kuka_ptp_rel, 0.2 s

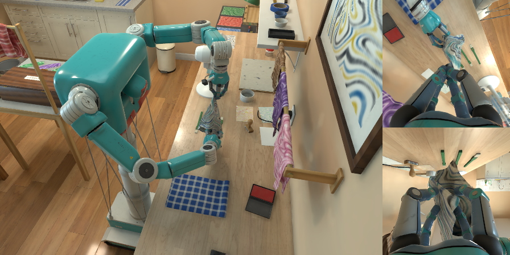R joints 43 20 -52 66 114 -47 -125, 478 42 1054, -1 93 -38, -70 26 66, 41, tips 0 -27 123, 27 0 123, 0 27 123, -26 0 123. L joints 92 31 -65 81 -85 100 -100, 478 62 1291, 0 0 -100, -98 -19 0, 0, tips 0 6 125, 7 0 128, 0 -6 124, -7 0 128. Torso joints 680. Base. Camera 582 -909 2011, -16 71 -69, 98 22 -1

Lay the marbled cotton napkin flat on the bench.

R: GRIP(31.8)
R: SET_thumb({thumb_x 0.0, thumb_y 4.6, thumb_z 0.0})
R: SET_index({index_x -5.3, index_y 0.0, index_z 0.0})
R: SET_middle({middle_x 0.0, middle_y -4.3, middle_z 0.0})
R: SET_ring({ring_x 4.9, ring_y 0.0, ring_z 0.0})
